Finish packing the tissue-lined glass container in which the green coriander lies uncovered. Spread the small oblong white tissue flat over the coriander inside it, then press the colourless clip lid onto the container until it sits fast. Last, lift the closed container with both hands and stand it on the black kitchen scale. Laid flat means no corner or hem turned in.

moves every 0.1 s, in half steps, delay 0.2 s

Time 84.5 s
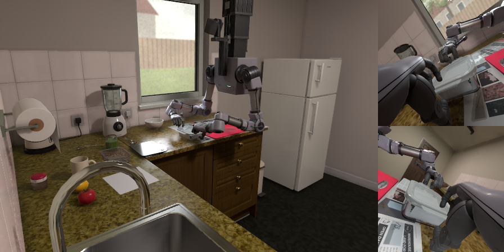C516 R485635699526582448523443421026t516518609i523574610m505543575r489540566l473538559e534616780 L511634660461582543565557450026t515481608i523425610m505456574r489460566l473462560e615617663

R527502514 L529500517500498500500 B516502497
R526500515500498500500 L527502517 B516503497
R523500514 L526500515 B515503497
R523500511 L524500513 B514502498
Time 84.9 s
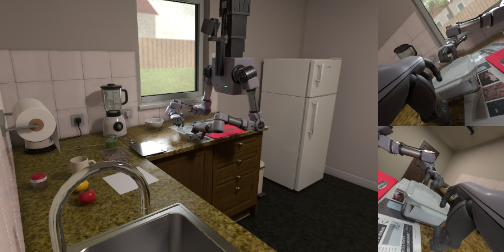C516 R484634699526581448523443421026t516518609i523574610m505543575r489540566l473538559e533615781 L511634660461582542565557450026t515481608i523425610m505456574r489460566l473462560e615616662

R523500514 L524500516 B514502498
R521500515500498500500 L523500514 B513502498
R519500512 L522500512500498500500 B513502498
R521500511 L521500511 B512502498
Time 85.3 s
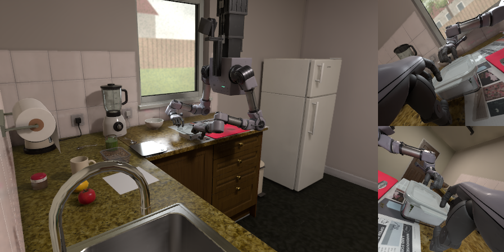C516 R484634698526581448523443422026t516518609i523574610m505543575r489540566l473538559e532614783 L511634660461582543565557450026t515481608i523425610m505456574r489460566l473462560e615614661

R519500512 L519500512 B511502498
R518500510 L519500512 B510502498
R517500508 L518500510 B510502498
R514500508500498500500 L515500509 B509502498
